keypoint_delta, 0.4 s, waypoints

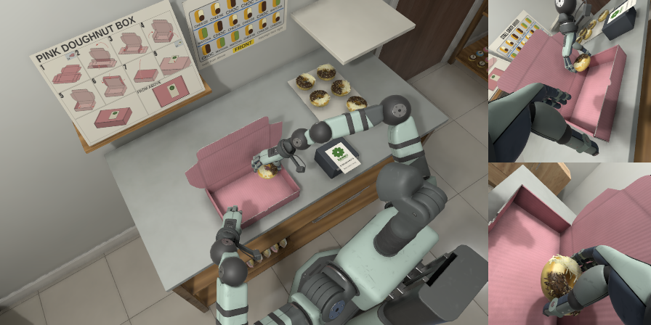R 12 1089 601, -9 100 0, -100 -9 -2, 73, tips 11 -4 104, 17 81 105, 3 82 105, -11 81 102. L -87 1025 366, 1 98 18, -8 18 -98, 79, tips 13 7 104, 18 -84 106, 3 -85 106, -11 -86 102. Base. Camera 1987, -6 86 50, 100 7 0

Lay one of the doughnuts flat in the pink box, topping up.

R503499500493499499502499500t500502500i500499500m500499500r500499500 L502499499500499505500501496t500500500i500498500m500500500r500500500 B500500500
